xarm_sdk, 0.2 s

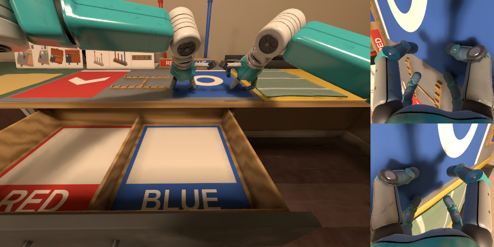R 651 -202 850, 72 1 -70, 51 -69 51, 60, tips 0 -36 123, 38 0 123, 0 37 123, -37 0 123. L 649 7 850, 72 0 -69, -49 -71 -51, 60, tips 0 36 123, 37 0 123, 0 -37 123, -37 0 123. Base. Head 0 36. Camera 164 0 1001, 81 0 -59, 0 -100 0
right.set_servo_cartesian([651.3, -201.6, 849.5, 143.6, -30.0, 57.1])
right.set_gripper_position(402)
right.move_thumb(0.0, -35.7, 122.7)
right.move_index(37.7, 0.0, 122.9)
right.move_middle(0.0, 37.4, 122.8)
right.move_ring(-37.4, 0.0, 122.7)
left.set_servo_cartesian([649.2, 6.9, 849.9, -143.6, -30.4, -55.2])
left.set_gripper_position(407)
left.move_thumb(0.0, 36.5, 122.6)
left.move_index(37.4, 0.0, 123.2)
left.move_middle(0.0, -37.4, 122.9)
left.move_ring(-37.4, 0.0, 123.2)
base.move(0.0, 0.0, 0.0)
head.move(0.0, 36.0)

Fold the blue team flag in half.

right.set_servo_cartesian([639.2, -203.7, 843.8, 143.7, -29.6, 56.9])
right.set_gripper_position(415)
right.move_thumb(0.0, -37.5, 123.1)
right.move_index(38.0, 0.0, 123.0)
right.move_middle(0.0, 37.6, 122.8)
right.move_ring(-37.7, 0.0, 122.8)
left.set_servo_cartesian([637.1, 7.9, 846.1, -143.8, -30.1, -55.0])
left.set_gripper_position(418)
left.move_thumb(0.0, 37.7, 122.9)
left.move_index(37.8, 0.0, 123.3)
left.move_middle(0.0, -38.0, 122.8)
left.move_ring(-37.5, 0.0, 123.1)
base.move(-0.2, 0.0, 0.0)
